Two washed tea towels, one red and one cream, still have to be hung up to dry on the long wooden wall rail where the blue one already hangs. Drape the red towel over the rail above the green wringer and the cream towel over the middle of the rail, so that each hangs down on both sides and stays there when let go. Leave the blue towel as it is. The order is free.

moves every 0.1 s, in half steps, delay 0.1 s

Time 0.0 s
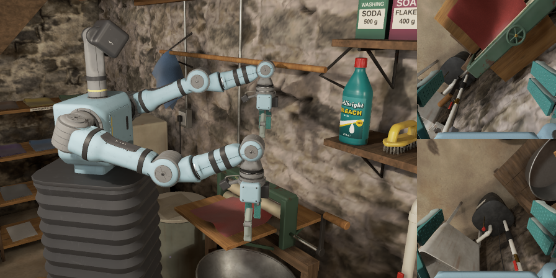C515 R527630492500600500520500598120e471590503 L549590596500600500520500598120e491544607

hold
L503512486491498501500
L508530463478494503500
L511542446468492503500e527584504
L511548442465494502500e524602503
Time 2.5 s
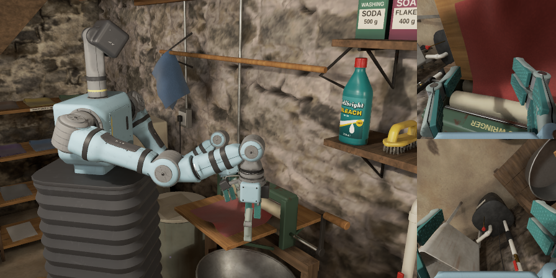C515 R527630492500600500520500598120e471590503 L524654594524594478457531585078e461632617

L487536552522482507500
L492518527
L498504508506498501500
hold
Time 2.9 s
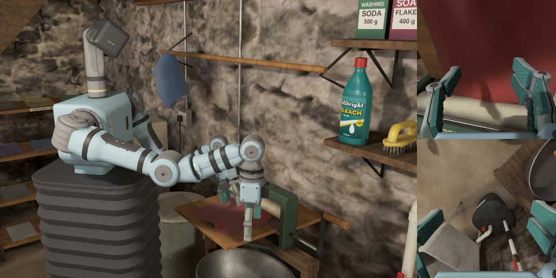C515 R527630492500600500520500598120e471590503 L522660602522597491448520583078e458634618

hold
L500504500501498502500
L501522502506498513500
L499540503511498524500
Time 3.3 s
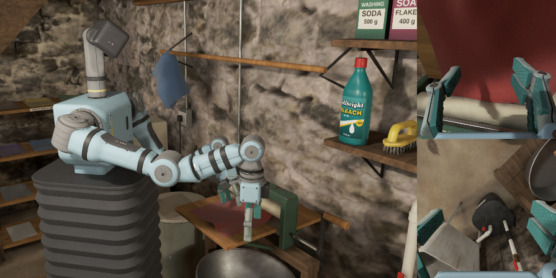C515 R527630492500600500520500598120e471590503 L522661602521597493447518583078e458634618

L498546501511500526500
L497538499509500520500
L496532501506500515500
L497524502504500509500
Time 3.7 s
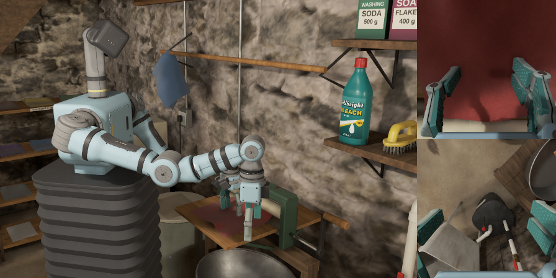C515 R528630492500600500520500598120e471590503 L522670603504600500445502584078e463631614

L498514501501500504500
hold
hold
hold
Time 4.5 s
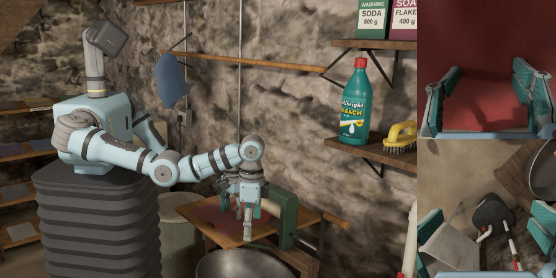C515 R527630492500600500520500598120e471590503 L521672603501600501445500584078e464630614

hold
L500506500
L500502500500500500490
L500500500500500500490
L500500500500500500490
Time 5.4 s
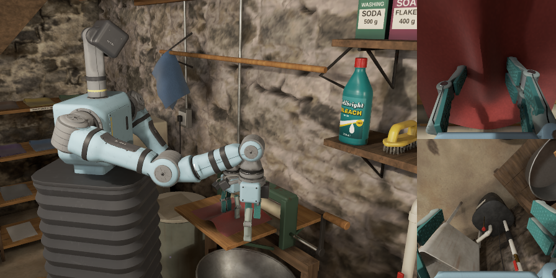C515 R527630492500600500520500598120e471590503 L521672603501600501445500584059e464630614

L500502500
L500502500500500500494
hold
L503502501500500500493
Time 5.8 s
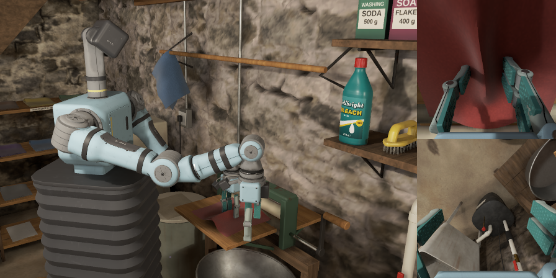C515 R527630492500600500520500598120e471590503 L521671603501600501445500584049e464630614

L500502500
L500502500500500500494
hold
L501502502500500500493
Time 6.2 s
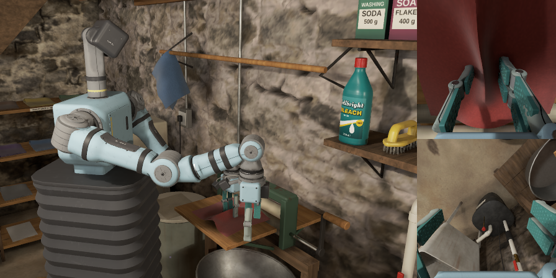C515 R527630492500600500520500598120e471590503 L521671603501600501445500584037e464630614

L500502500
L500502500500500500494
hold
L501502502500500500494
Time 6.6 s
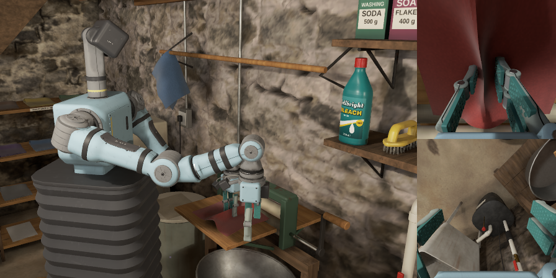C515 R527630492500600500520500598120e471590503 L521671603501600501445500584026e464630614

L500502500
L499502498500500500496
L500496500
L500488500501500497496
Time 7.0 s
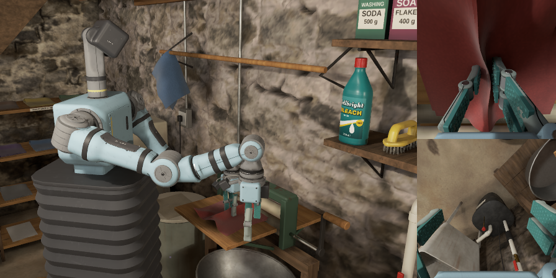C515 R527630492500600500520500598120e471590503 L521671603501600501445500584017e464630614

L500484500498500494500
L497486499497500492487
L498490501498500494500
L498496501499500496500
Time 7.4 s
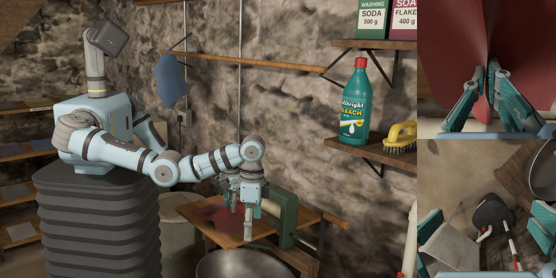C515 R527630492500600500520500598120e471590503 L521669603505600500445503584002e463631614

hold
hold
hold
L500496500499500498500
L503478501490498490500
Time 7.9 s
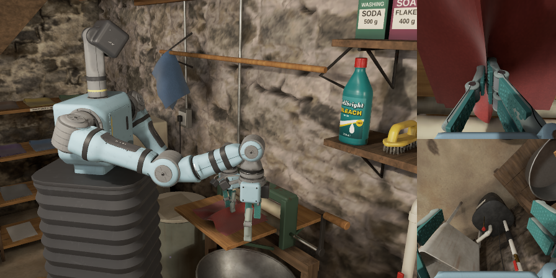C515 R527630492500600500520500598120e471590503 L521668603506600499445504584002e462631614

L506456501481498479500
L503440498476502473500
L500436493480506470500
L498436487488510469500
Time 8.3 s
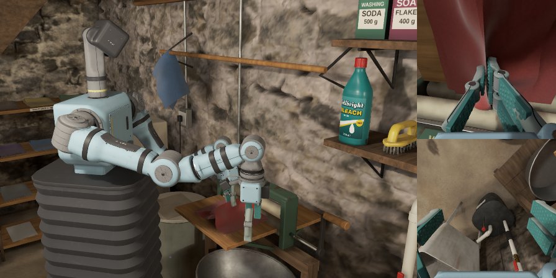C515 R527630492500600500520500598120e471590503 L522660602520597489447520582002e459633620

L499434481496512466500
L501432480504510463500
L501430484507508464500
L505422489509506464500
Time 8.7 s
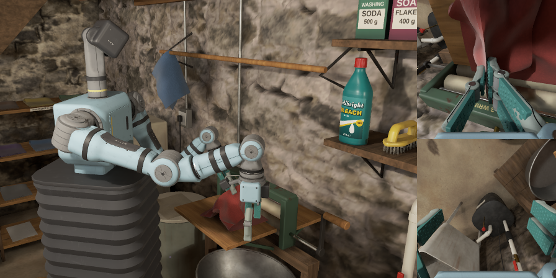C515 R527630492500600500520500598120e471590503 L522647600541590483459534585002e455636619

L508416497511504463500
L513412505514504464500
L517406510514502464500
L520400515517500464500
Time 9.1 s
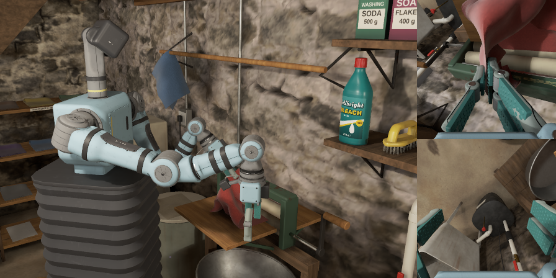C515 R527630492500600500520500598120e471590503 L523630599562577488472537589002e454635611

L524398520518498466500
L523394523519498465500
L521394524521496466500
L518396522520496469500
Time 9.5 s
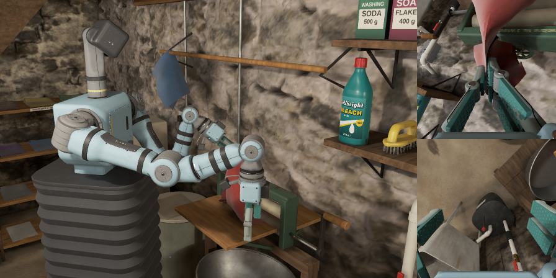C515 R527630492500600500520500598120e471590503 L527609603579561495481532593002e461630604

L514392524521494471500
L511394524520494472500
L509390523521492474500
L508390522521492474500
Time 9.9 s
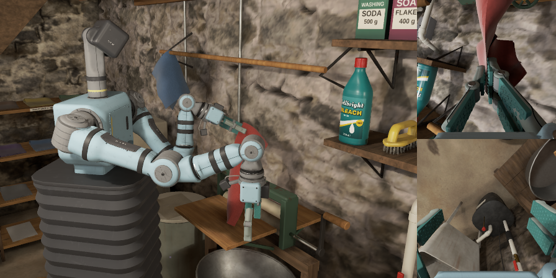C515 R527630492500600500520500598120e471590503 L530588607589545505483523596002e470621598

L505390521522490475500
L502392520522490475500
L496390519522490475500
L492390520523490477500
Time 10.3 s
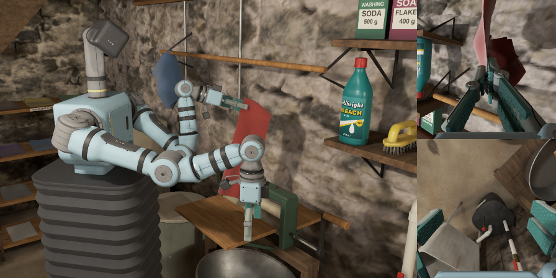C515 R527630492500600500520500598120e471590503 L531566611595528515481512597002e478609592

L488400518520490479500
L492432513514492485500
L496472505
hold
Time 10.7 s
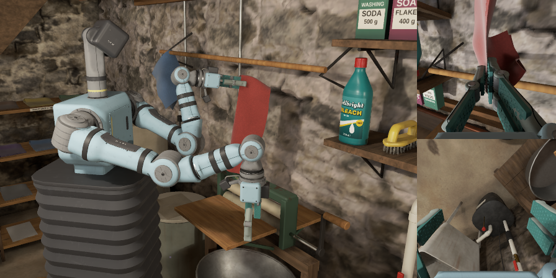C515 R527630492500600500520500598120e471590503 L529547615596514524476502597002e483597588

hold
hold
hold
hold
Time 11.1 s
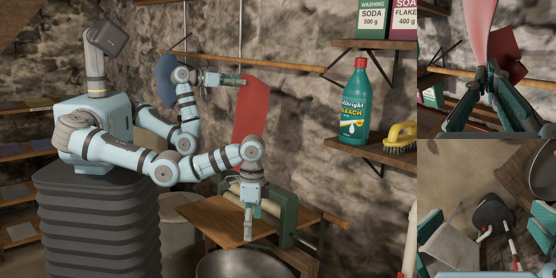C515 R527630492500600500520500598120e471590503 L530546615596512524475501597002e482597587

hold
hold
hold
hold
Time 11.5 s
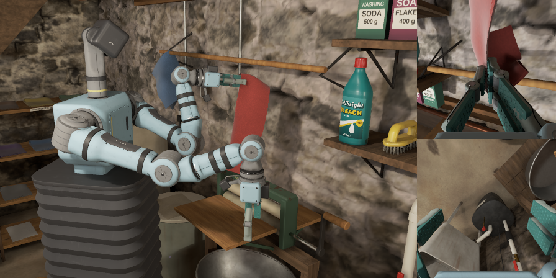C515 R527630492500600500520500598120e471590503 L529546615596512524475501597002e482597587

hold
hold
hold
hold
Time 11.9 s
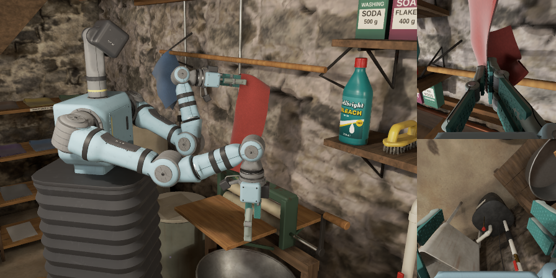C515 R527630492500600500520500598120e471590503 L530546615596512524475501597002e482597587

hold
hold
hold
hold
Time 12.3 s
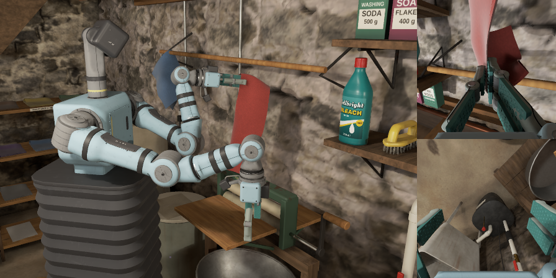C515 R527630492500600500520500598120e471590503 L529546615596512524475501597002e482597587

hold
hold
hold
hold
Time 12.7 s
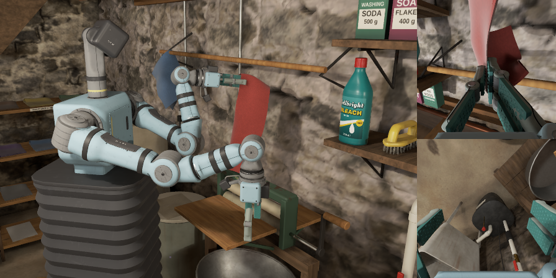C515 R527630492500600500520500598120e471590503 L529546615596512524475501597002e482597587

hold
L511458502502496496500
L522416504504492492500
L523394506506490491500
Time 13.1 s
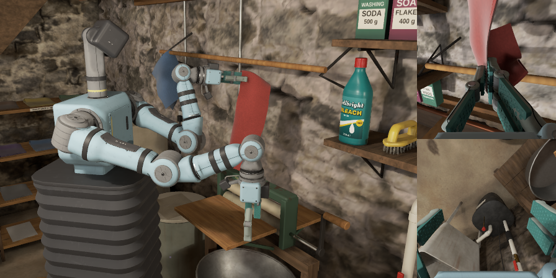C515 R527630492500600500520500598120e471590503 L531541615596511526473501596002e483595587

L517396508506492488500
L512394511504492488500
L509392513504490488500
L514398517506492491500
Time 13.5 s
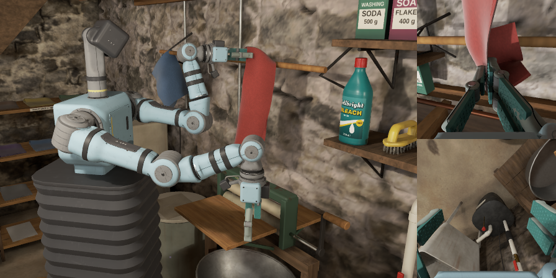C515 R528630492500600500520500598120e471590503 L535520617594505533467500594002e490578590

L525406522505494494500
L539422529502498499500
L551436535499500506500
L558452542497502509500
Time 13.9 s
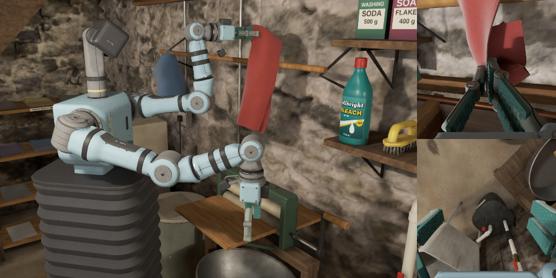C515 R527630492500600500520500598120e471590503 L542502622592504538462499593002e492561597

L559468547495502511500
L559488547494502512500
L557502544494502512500
L553516539495502513500
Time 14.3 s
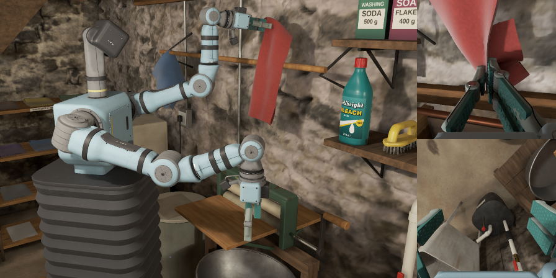C515 R527630492500600500520500598120e471590503 L555497631591515538462499592002e493548609

L549524536493502515500
L542534532493500515500
L535540527493500515500
L529544521493500515500
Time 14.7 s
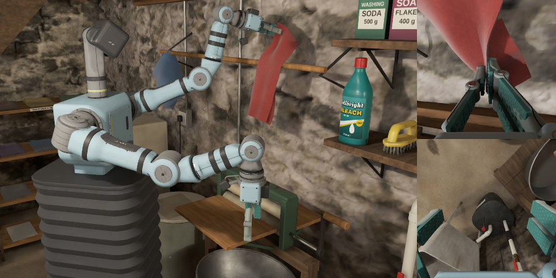C515 R527630492500600500520500598120e471590503 L565502638589527536462499593002e492543616

L524546517493500515500
L521548517493500515500
L519546514495500513500
L511530509497500509500
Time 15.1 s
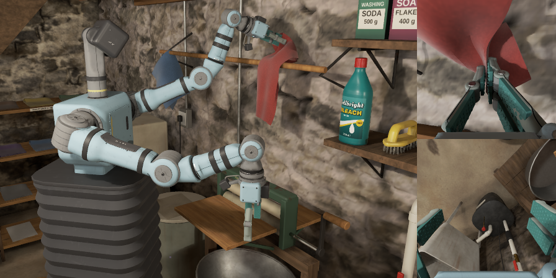C515 R527630492500600500520500598120e471590503 L570512642586538535462500593002e492543620

hold
hold
hold
hold
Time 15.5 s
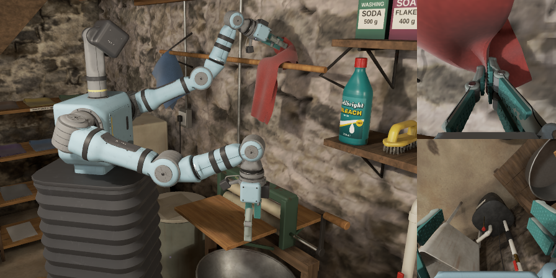C515 R527630492500600500520500598120e471590503 L571515643585541534462500593002e492543621

hold
hold
L501500502
hold
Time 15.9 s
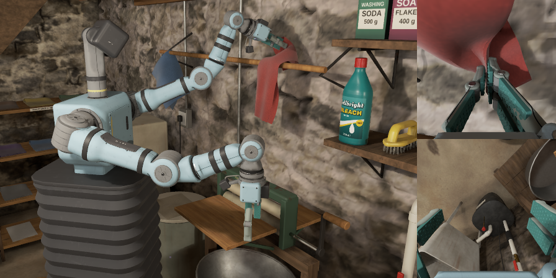C515 R527630492500600500520500598120e471590503 L571514643585541534462500593002e492543621

L500500500500500500540
L499500498500500500540
L499500498500500500540
L498498501500500500540
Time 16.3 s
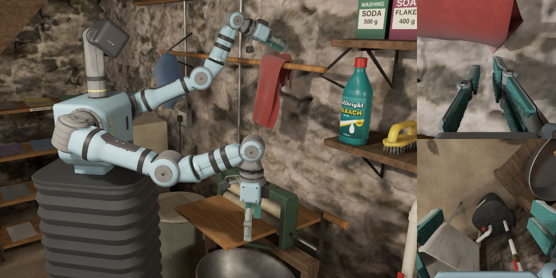C515 R527630492500600500520500598120e471590503 L571515643585541534463500593029e492543621

hold
hold
L500500500
hold
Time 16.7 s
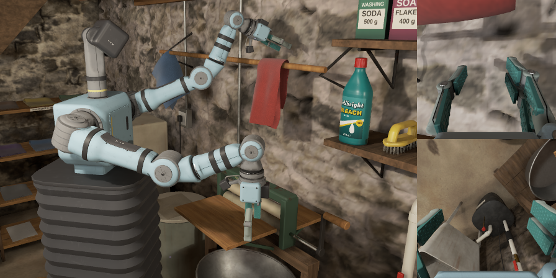C515 R527630492500600500520500598120e471590503 L571514643585541534463500593060e492543621

hold
hold
hold
hold
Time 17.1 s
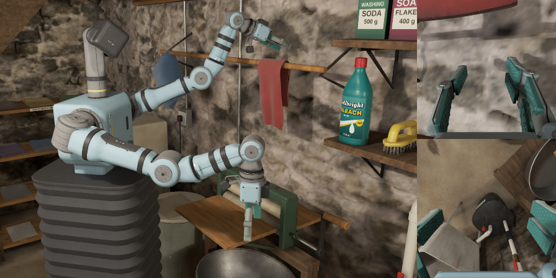C515 R527630492500600500520500598120e471590503 L571515643585541534463500593060e492543621

L478482481505500489500
L454466461511500480500
L438468453511500478500
L431474453510500476505
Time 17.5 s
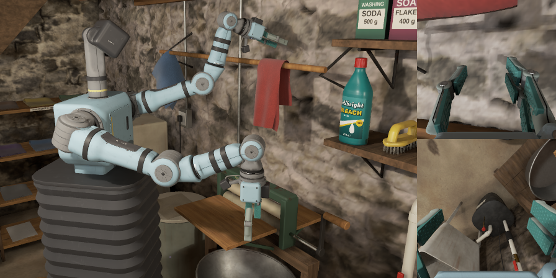C515 R528630492500600500520500598120e471590503 L565510638588531536463499593060e494548618

L425482457512500475500
L418488462512500475511
L414496470512500475500
L412502481511500473507
